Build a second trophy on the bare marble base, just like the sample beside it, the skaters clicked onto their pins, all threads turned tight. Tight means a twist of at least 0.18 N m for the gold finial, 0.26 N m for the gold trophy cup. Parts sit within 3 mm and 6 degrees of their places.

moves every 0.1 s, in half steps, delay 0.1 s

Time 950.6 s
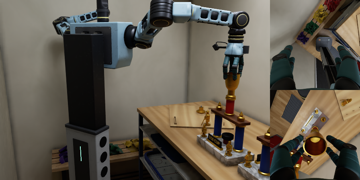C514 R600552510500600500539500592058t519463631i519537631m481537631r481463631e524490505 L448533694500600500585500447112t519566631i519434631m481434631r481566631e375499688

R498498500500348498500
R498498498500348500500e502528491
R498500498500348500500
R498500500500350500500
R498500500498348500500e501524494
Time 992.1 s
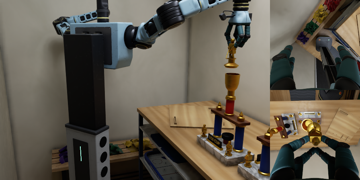C514 R605521517501600507473494596023t519481628i519520630m481505630r481497631e533492507 L448533694500600500585500447112t519566631i519434631m481434631r481566631e375499688

R496516470
hold
hold
hold
hold
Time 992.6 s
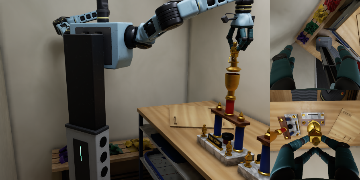C514 R605523511502600506472495596023t519481628i519520630m481505630r481497631e532493506 L448533694500600500585500447112t519566631i519434631m481434631r481566631e375499688

hold
Rt499534480i501449458
R496500501
hold
hold
R496498499
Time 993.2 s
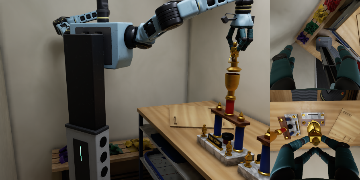C514 R605524511502600506472495596023t518481628i519520630m481505630r481497631e531493506 L448533694500600500585500447112t519566631i519434631m481434631r481566631e375499688

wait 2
R496504499500498502500
R496510501501498504500
R496516501
R496520501499500504500
R496518499
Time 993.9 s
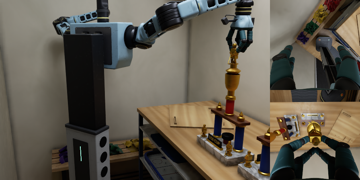C514 R604526511500600506472494596023t518481628i519520630m481505630r481497631e532494506 L448533694500600500585500447112t519566631i519434631m481434631r481566631e375499688

R496516499
hold
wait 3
Rt500519492i501469484m500472480r500529479
Rt500501500i500500499m500499500r500499500
Rt500498500i500502500m500502500r500498500
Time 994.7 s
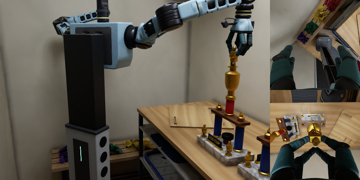C514 R604528511499600506472494596024t518481629i519521630m481506630r481496631e531494506 L448533694500600500585500447112t519566631i519434631m481434631r481566631e375499688

Rt500496500i500504500m500504500r500496500
R496500501t500489501i500508500m500515500r500486500
Rt500486502i500510500m500519500r500479500
Rt500491502i500506500m500517500
Rt500500501i500499500m500511500
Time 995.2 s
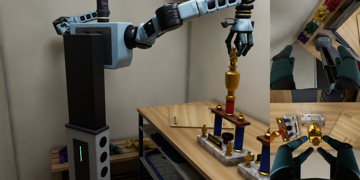C514 R604528512499600506472494596041t518471630i519529631m481517631r481485631e531494506 L448533694500600500585500447112t519566631i519434631m481434631r481566631e375499688

R498498498t500505500
hold
R498492498
R496482501
R498460509
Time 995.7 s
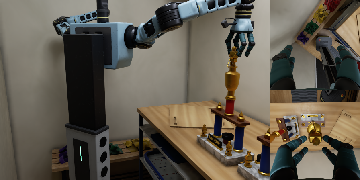C514 R604528511499600506472494596040t518472631i519528631m481528631r481472631e532494506 L448533694500600500585500447112t519566631i519434631m481434631r481566631e375499688

R497434523e509466516
R497420546e513452524
R496418570
R497434595
R496458613
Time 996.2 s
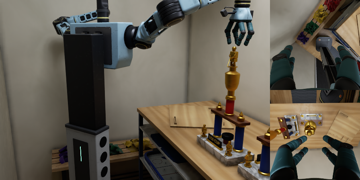C514 R604514519499600505472495596040t518472631i519528631m481528631r481472631e534486510 L448533694500600500585500447112t519566631i519434631m481434631r481566631e375499688

R497488617
R497514607
R497530584
R496534560
R495528536
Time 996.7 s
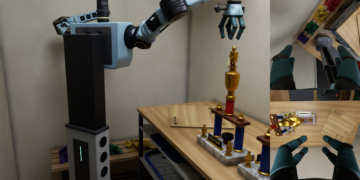C514 R604514541499600505472495596040t518472631i519528631m481528631r481472631e537484513 L448533694500600500585500447112t519566631i519434631m481434631r481566631e375499688

hold
R497506505
hold
hold
hold
